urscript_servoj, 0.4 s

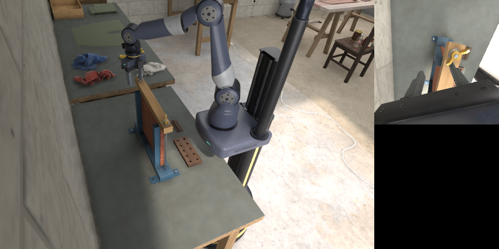R joints 34 25 83 0 72 27, 421 -245 1131, 0 -1 -100, -88 -48 0, 58. Torso joints 588. Base. Camera 670 781 1789, -35 -66 -67, -91 41 7
servoj([0.5932, 0.4318, 1.4521, -0.0047, 1.2531, 0.4788])
rq_move(120)
set_torso([0.588])
set_base([0.000, 0.000, 0.0000])

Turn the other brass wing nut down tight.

servoj([0.6567, 0.5030, 1.3502, -0.0042, 1.2862, 0.1078])
rq_move(121)
set_base([0.000, 0.000, 0.0003])
